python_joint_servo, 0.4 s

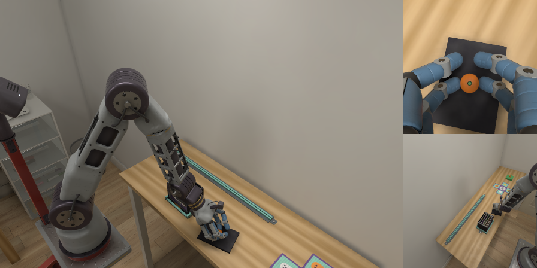R joints 31 26 141 42 -25 75, 665 -310 854, 29 -51 -81, -87 -49 0, 12, tips 18 -16 144, 18 13 143, -18 19 145, -18 -20 145. Torso joints 372. Camera 160 -731 1767, 56 59 -58, 72 -70 -1
arm.servo_j([0.550, 0.457, 2.454, 0.737, -0.437, 1.311])
arm.gripper.move(0.012)
arm.move_thumb(0.018, -0.016, 0.144)
arm.move_index(0.018, 0.013, 0.143)
arm.move_middle(-0.018, 0.019, 0.145)
arm.move_ring(-0.018, -0.020, 0.145)
torso.move(0.372)

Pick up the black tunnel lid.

arm.gripper.move(0.003)
arm.move_thumb(0.018, -0.011, 0.143)
arm.move_index(0.018, 0.008, 0.142)
arm.move_middle(-0.018, 0.007, 0.141)
arm.move_ring(-0.018, -0.006, 0.141)
